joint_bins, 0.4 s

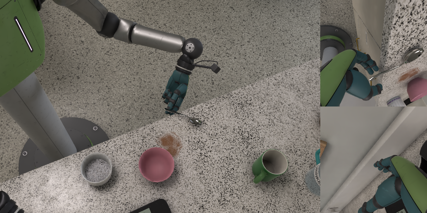R joints 28 29 -12 129 18 -80 129, 587 -198 303, 73 66 -15, 56 -72 -42, 96, tips 15 -12 123, 21 106 124, 4 106 125, -13 107 122, -28 104 102. L joints 1 25 17 92 76 -97 93, 450 287 0, 20 -98 -2, -7 -4 100, 29, tips 15 -24 124, 24 -69 125, 6 -69 125, -10 -40 66, -21 -39 60. Camera 678 -141 954, -24 38 -89, 77 63 6

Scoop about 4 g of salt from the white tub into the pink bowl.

128 128 128 128 128 128 128 255 128 128 128 128 128 128 128 128 128 128 128 128 128 128 128 128 127 127 127 127 129 127 69 128 126 128 128 130 128 128 130 128 128 128 128 128 128 128
